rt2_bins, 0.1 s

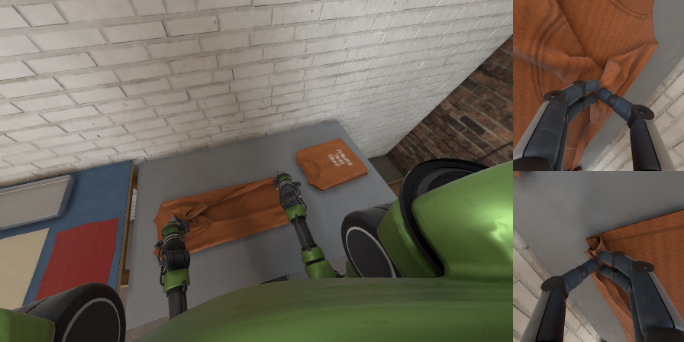R 500 -242 40, 54 0 -84, -81 27 -52, 0, tips 0 -8 143, 12 8 145, -12 7 145. L 389 258 61, 56 1 -83, 78 35 53, 0, tips 0 6 143, 12 -7 145, -12 -7 145. Base. Head -15 58. Camera 97 -18 855, 51 -14 -85, -26 -97 0

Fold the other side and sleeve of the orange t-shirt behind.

0 128 128 128 128 128 128 255 128 128 128 128 128 128 128 128 128 125 128 126 128 130 128 255 128 128 128 128 128 128 128 128 128 128 128 128 128 128
